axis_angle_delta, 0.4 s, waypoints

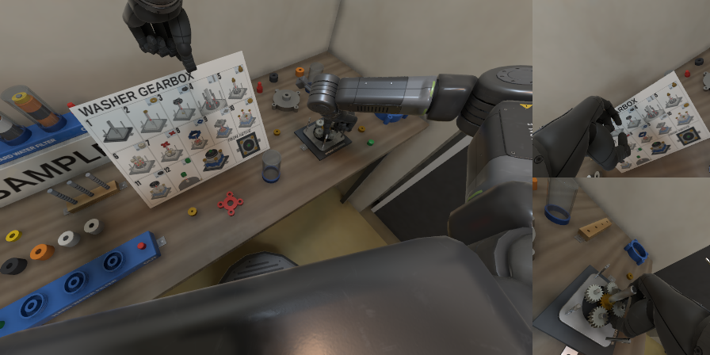R 480 -331 55, -7 -3 -100, 38 -93 0, 14, tips 15 27 125, 15 68 126, 6 44 66, -10 41 59, -21 40 54. L 458 57 343, 0 -1 -100, -91 -42 0, 6, tips 17 -32 106, 18 -62 108, 6 -44 75, -10 -40 66, -22 -39 59. Base. Head -12 59. Camera 72 -15 566, 48 -11 -87, -21 -98 0

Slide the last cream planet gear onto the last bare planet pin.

right position: -0.1 -0.1 2.7; rotation: 0.25 -0.36 0.90 0.7; gripper: 2.1; thumb: 0.0 -0.6 0.0; index: 0.0 0.6 0.0; middle: 0.0 0.0 0.1; ring: 0.0 0.0 0.1; little: 0.0 -0.1 0.1
left position: 0.0 0.0 0.0; gripper: 0.6; thumb: 0.0 0.0 0.0; index: 0.0 0.0 0.0; middle: 0.0 0.0 0.0; ring: 0.0 0.0 0.0; little: 0.1 0.0 0.0
base: 0.0 -0.1 0.0
head: 0.0 -0.3
